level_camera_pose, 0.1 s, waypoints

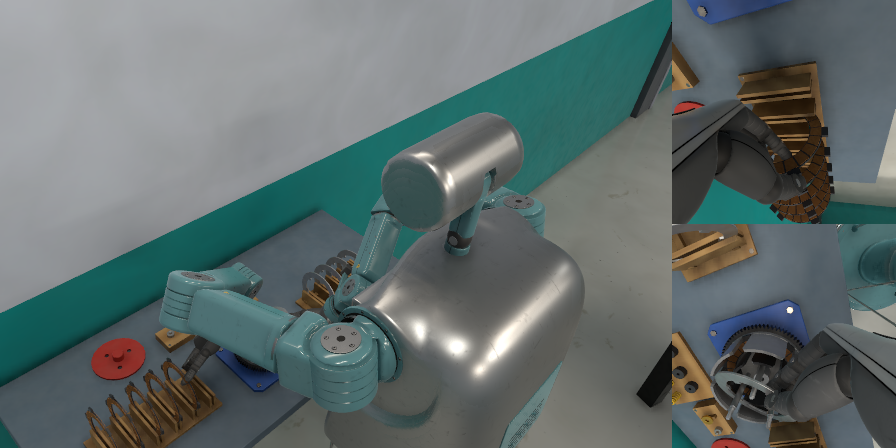R -22 1021 914, -93 28 23, 26 96 -13, 1, tips 15 36 125, 21 50 126, 4 53 125. L -217 1018 751, -36 21 -91, 37 -86 -34, 10, tips 15 -30 125, 15 -67 125, 6 -43 74. Base. Camera 1142, 5 62 79, 100 -9 0
R495755478407528523526596487001t500500500i500500500m500500500 L446755438464521409537414466010t500500500i500500500m500500500 B500500500

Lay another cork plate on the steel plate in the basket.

R497754478407528523526596488004t501498499i500507500m500504500 L446755438464521409536413465006t500497500i500504500
